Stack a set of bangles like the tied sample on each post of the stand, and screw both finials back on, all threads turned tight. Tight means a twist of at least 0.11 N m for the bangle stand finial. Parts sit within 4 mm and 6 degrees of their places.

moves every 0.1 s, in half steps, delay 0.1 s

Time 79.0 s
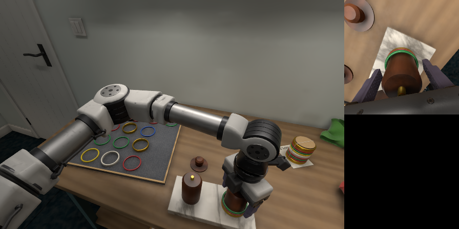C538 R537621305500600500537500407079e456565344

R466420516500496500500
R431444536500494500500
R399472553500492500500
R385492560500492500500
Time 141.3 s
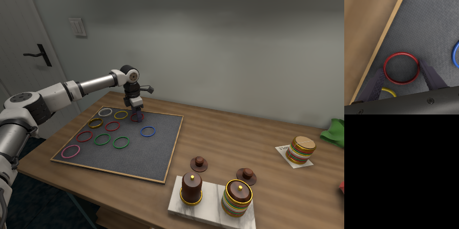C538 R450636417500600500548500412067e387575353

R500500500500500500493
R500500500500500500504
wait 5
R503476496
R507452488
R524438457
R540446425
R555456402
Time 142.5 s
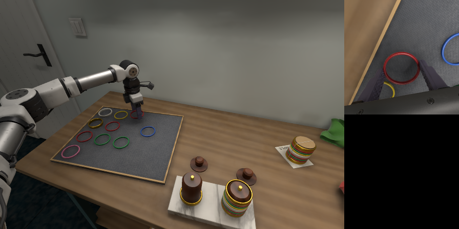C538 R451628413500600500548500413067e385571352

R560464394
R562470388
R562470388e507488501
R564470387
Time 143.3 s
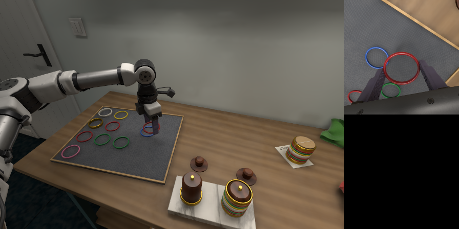C538 R475614371500600500548500412067e387563352

R562470388
R562470388
R562472388
R564474387
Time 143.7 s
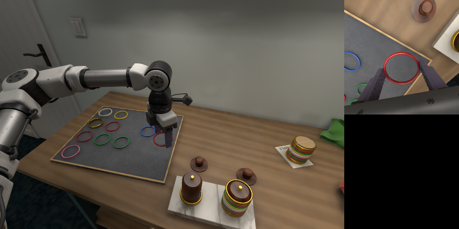C538 R489608346500600500548500412067e402556353

R564480387
R561488391
R557494397e584488495
R545498418
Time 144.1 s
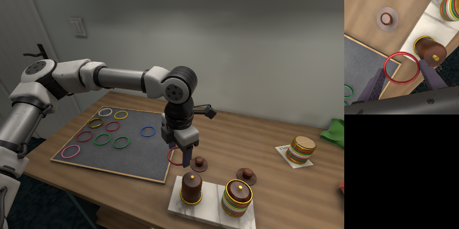C538 R500604326500600500548500412067e414551353

R534500442
R517502470
R506500488
hold
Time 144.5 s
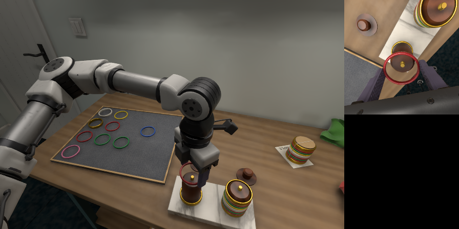C538 R507604313500600500548500412067e426550351

hold
hold
R501520502
R501542502502500499500
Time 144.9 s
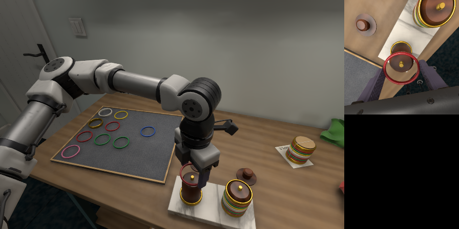C538 R507605313500600500548500412067e426550352

R501564502
R501572502
R500576500
R500572500
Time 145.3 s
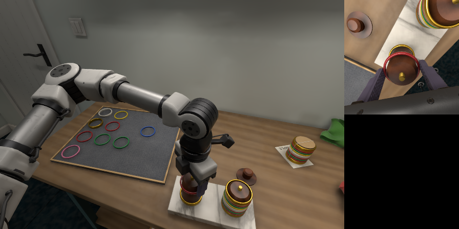C538 R507617313500600500548500412067e426555353

R501556502
R500540500500500500512
R500522500
hold
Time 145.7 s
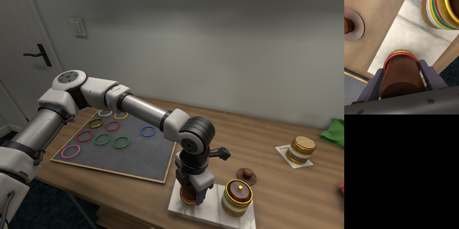C538 R507627313500600500548500412067e427560354

hold
hold
hold
R500472500
R500444500
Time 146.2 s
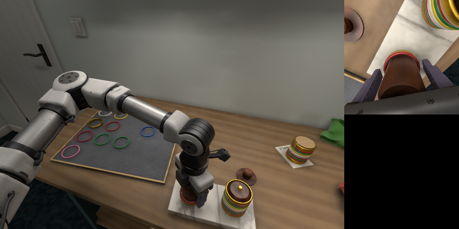C538 R507628313500600500548500412079e427560354

R500416500e495468494
R496406502
R476414520
R452434543
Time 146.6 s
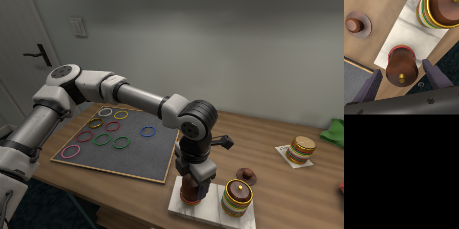C538 R507611314500600500548500412079e424552352

R423466566
R407494580
R400516588
R402528587
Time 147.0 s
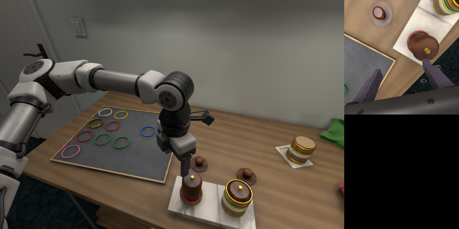C538 R493605325500600500548500412079e408552353

R402538587
R404542586e390546479
R403544584
R403544584501502502500
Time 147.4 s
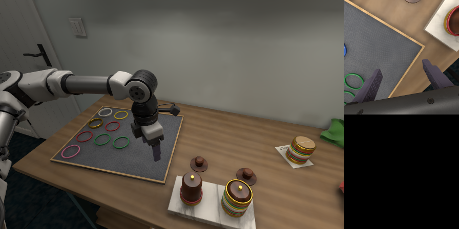C538 R474612343501600500548500412079e384560350

R403544584
R405542583
R407542583
R413538577
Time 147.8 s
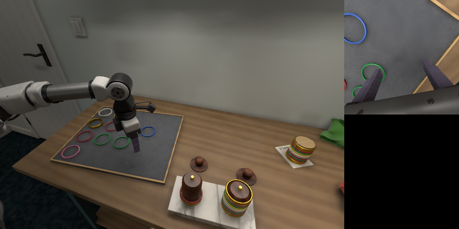C538 R455620359500600500547500412079e366567343

R428530563
R448522545
R474512524
hold
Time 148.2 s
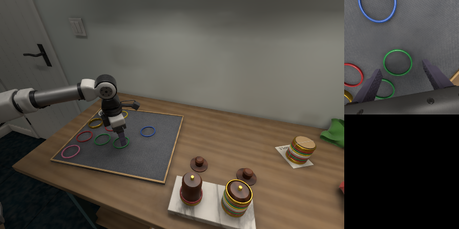C538 R440627372500600500547500412079e357571337

R500500500
hold
hold
R500518500498500501500
R502534499
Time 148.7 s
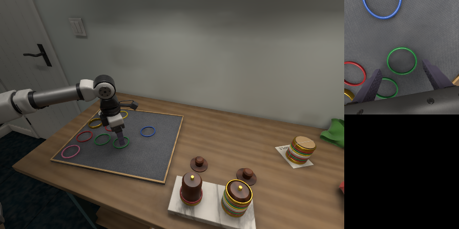C538 R439627373500600501547500412079e357571337

R503542501
R503536501
R500524500
hold
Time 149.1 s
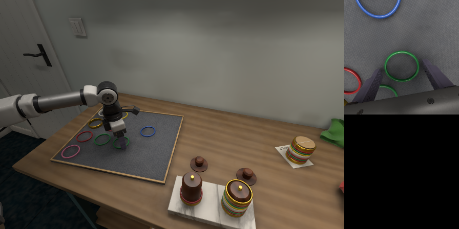C538 R439635373500600500547500412079e357575337

hold
R500498500500500500482
hold
hold
hold
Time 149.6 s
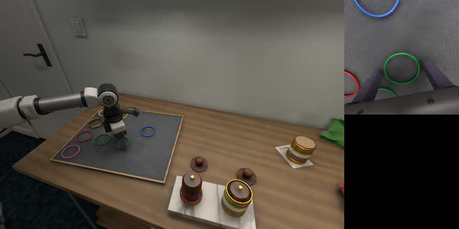C538 R439635373500600500547500412079e357575337

hold
hold
R500500500500500500493
R500500500500500500504
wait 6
R503476496e500494500
R511452490e504486503
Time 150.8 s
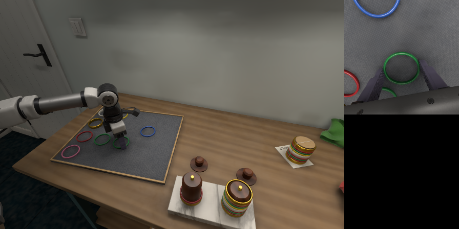C538 R439635373500600500547500412067e357575337

R534436470e517472512
R561440446
R582446430
R589454422
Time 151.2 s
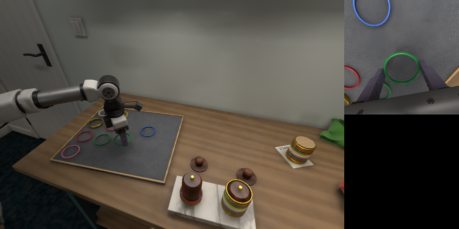C538 R446625368500600500548500412067e360570339

R593458420
R592460418
R593458417
R593460417
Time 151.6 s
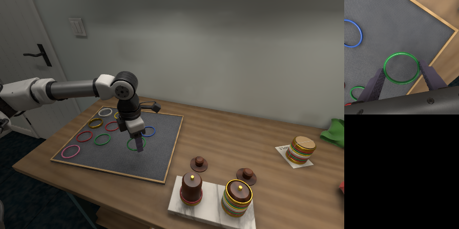C538 R463616352499600500547500412067e374563347

R593460417
R592462418499500498500
R593466417e609472514
R593472417e615478509
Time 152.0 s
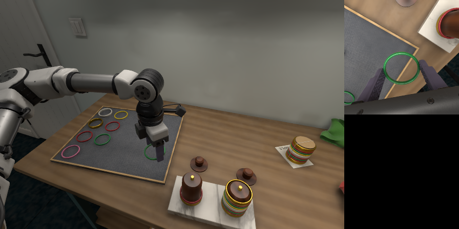C538 R482608335499600500548500412067e394556352

R593484420
R588492424
R570498438
R549498454
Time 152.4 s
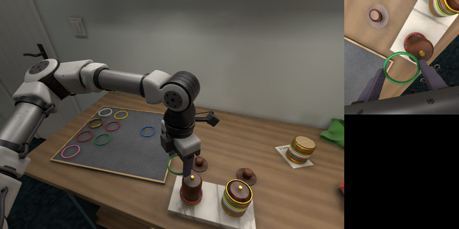C538 R500604319499600500548500412067e417551353

R526500476
hold
hold
hold
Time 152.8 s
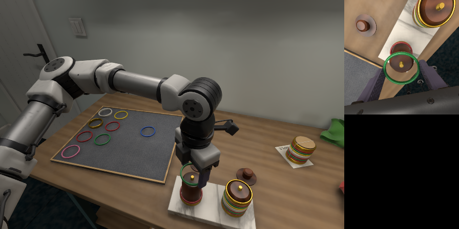C538 R507604313500600500548500412067e426550351

hold
R500528500
R500558500502500499500
R501584502
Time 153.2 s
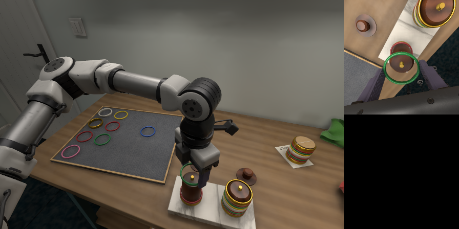C538 R507607313500600500548500412067e426552352

R501588502
R500578500
R500558500500500500512
R500532500
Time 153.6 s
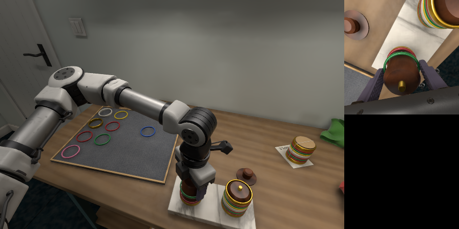C538 R507622313500600500548500412067e427558353

hold
hold
hold
hold
